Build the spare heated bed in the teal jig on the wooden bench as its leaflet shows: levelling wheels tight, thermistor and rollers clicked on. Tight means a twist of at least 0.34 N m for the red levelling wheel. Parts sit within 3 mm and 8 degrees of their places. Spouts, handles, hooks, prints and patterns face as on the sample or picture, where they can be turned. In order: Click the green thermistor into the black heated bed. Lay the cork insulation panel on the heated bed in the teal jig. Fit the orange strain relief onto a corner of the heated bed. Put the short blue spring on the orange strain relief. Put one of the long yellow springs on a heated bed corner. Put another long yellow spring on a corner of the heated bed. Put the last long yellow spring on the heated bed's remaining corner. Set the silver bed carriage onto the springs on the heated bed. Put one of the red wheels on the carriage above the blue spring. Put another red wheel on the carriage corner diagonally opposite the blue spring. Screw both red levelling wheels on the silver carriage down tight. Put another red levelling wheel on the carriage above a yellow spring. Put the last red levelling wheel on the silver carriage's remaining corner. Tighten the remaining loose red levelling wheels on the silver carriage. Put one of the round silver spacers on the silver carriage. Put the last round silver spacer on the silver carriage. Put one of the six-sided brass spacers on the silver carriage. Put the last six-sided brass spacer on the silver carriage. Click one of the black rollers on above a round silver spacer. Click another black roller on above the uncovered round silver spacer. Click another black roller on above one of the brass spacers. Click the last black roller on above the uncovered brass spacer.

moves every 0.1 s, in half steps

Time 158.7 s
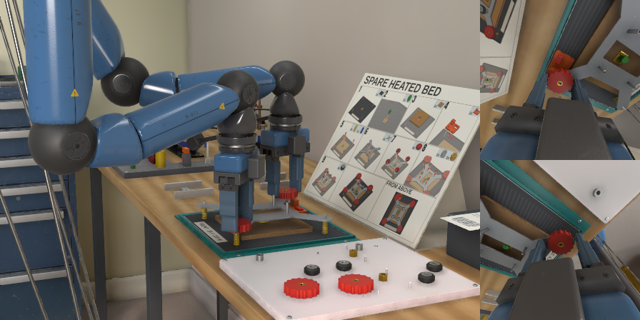C512 R499593560500600500472500404061e437546512 L523593617500600500421500438049e443535615

R499500498500402500500
R500500500500402500500
R500498500500400500500
R500498500500400500500
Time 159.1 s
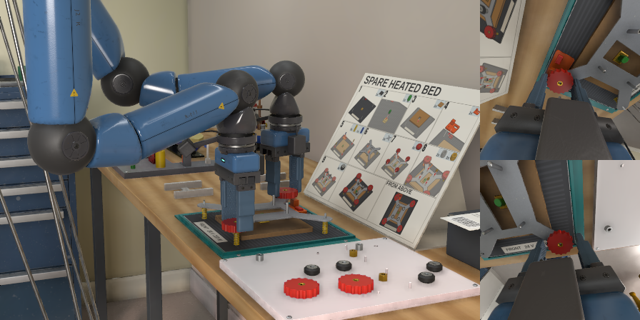C512 R499593560500600500547500412061e436546512 L523593617500600500421500438049e443535615

R500500500500402500500
R502500499500402500500
R502500499500424500500
R500500500500464500500
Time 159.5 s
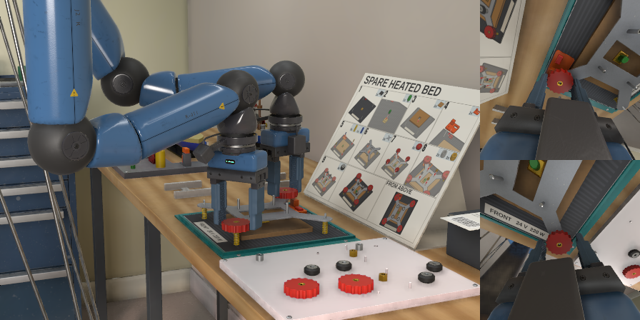C512 R499593560500600500589500455061e436546512 L523593617500600500421500438049e443535615

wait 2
R500500500500500500460
R500500500500500500460
R500500500500500500460
hold
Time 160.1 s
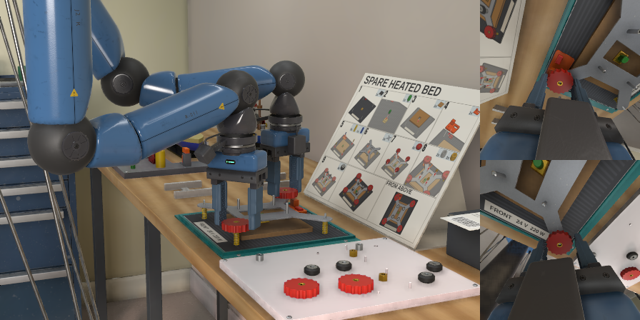C512 R499593560500600500590500456050e436546512 L523593617500600500421500438049e443535615

R501498497500500500460
R501498497500500500490
R499498498500502500490
R499498498500502500490
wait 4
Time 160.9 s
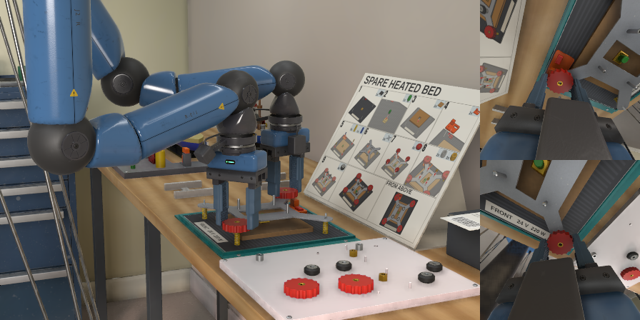C512 R499593560500600500590500456050e436546512 L523593617500600500421500438049e443535615

R501500497500526500500
R499500498500552500500
R500500500500562500500
R503500501500560500500
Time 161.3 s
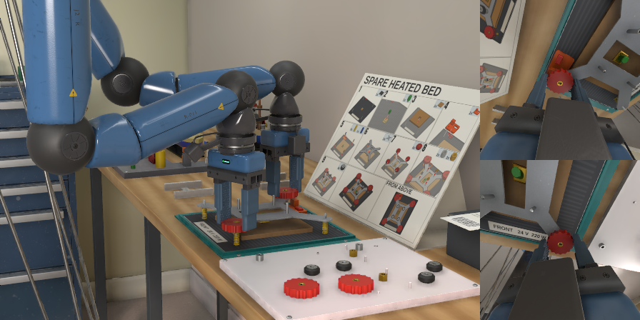C512 R499593560500600500570500429050e436546511 L523593617500600500421500439049e443535615

R504500499500542500500
hold
hold
R502500499499530498500
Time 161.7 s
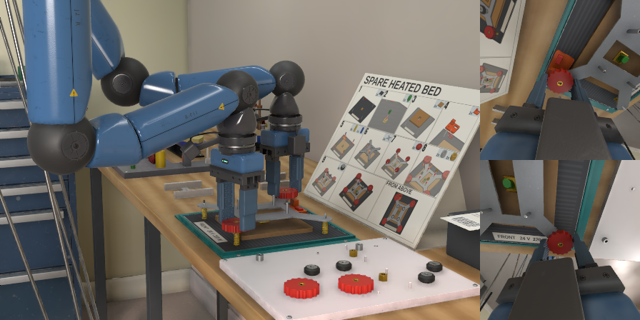C512 R499593560500600500559500420050e436546512 L523593617500600500421500438049e443535615

R502500499499556498500
R501500497500564500500
R501500497500560500500
R502500499500540500500
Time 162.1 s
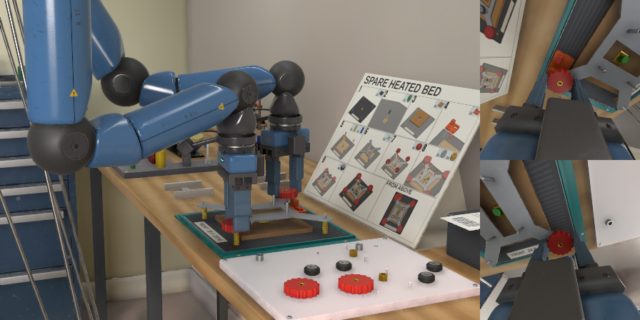C512 R499593560501600500521500402050e436546512 L523593617500600500421500439049e443535615

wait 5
R499502498
hold
hold
R499502498500530500500
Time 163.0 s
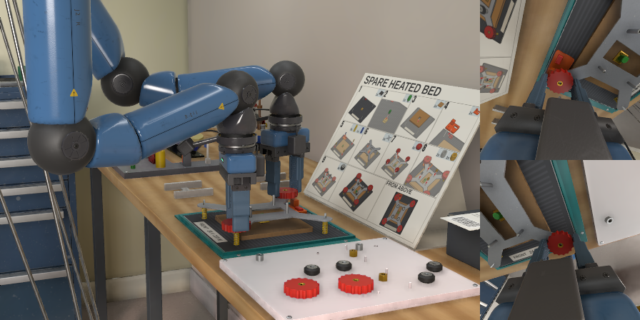C512 R499593560501600500516500401050e436546512 L523593617500600500421500439049e443535615

R499502498500556500500
R502502499500564500500
R502500499500558500500
R500500500501536502500
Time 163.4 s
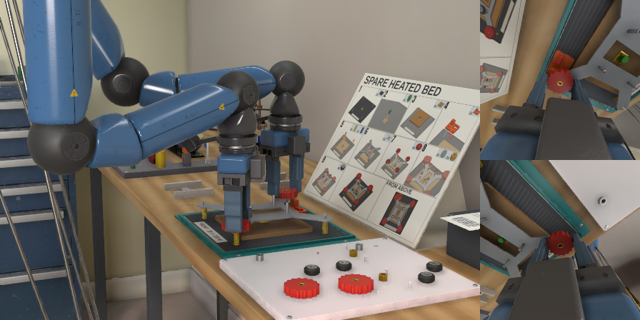C512 R499593559500600500476500403050e436546512 L523593617500600500421500439049e443535615

R500500500500518500500
R500500500500508500500
hold
R500500500500508500500
